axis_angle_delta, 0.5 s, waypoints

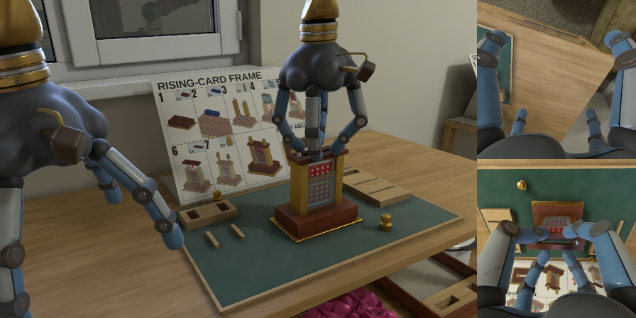R 611 -277 918, 1 -4 -100, 77 63 -1, 44, tips 0 -32 177, 32 -3 177, -3 32 177, -32 3 177. L 546 143 906, 1 -10 -100, -83 56 -7, 195, tips 0 110 179, 110 0 179, 0 -110 179, -110 0 179. Base. Camera 154 155 1127, 81 -47 -35, -52 -85 -5

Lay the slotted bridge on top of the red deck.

right position: 0.0 0.0 -0.4; rotation: 0.23 -0.95 0.19 0.1; gripper: 4.4; thumb: 0.0 -0.3 0.1; index: 0.1 0.3 0.0; middle: 0.3 0.1 0.0; ring: -0.1 -0.3 0.0
left position: 0.0 0.0 0.0
base: 0.0 0.0 0.0
